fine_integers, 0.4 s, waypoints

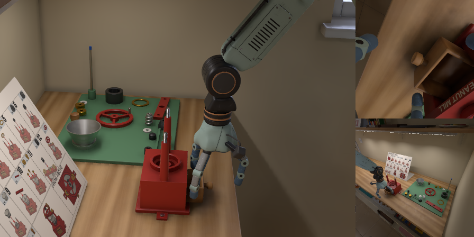R 417 110 51, 0 0 -100, 98 19 0, 120, tips 0 -58 147, 60 42 146, -61 40 146. Base. Camera 318 1121 692, 16 -88 -44, -98 -20 4
41744,10950,5050,-20047,-24187,62,11990,0,-5792,14656,5970,4230,14593,-6071,4011,14595,0,0,0

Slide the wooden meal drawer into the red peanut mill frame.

38888,10385,6129,-16920,-26395,119,10426,0,-5829,14641,5253,3001,14624,-5159,2998,14616,-23,-3,1
